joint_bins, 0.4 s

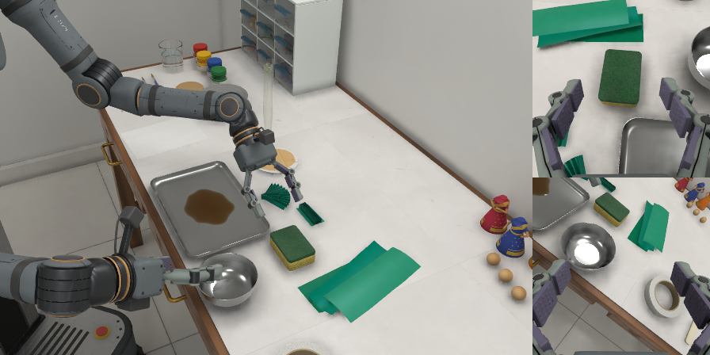R joints 23 13 79 66 -77 88, 622 -128 187, 38 77 -51, 91 -21 36, 106. L joints 23 7 70 44 -56 128, 677 162 100, 60 -48 -64, -62 -78 0, 85. Torso joints 759. Camera 919 -650 825, -25 75 -61, 95 32 0

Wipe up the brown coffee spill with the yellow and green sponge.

128 128 127 128 128 128 255 153 117 65 136 157 97 212 128
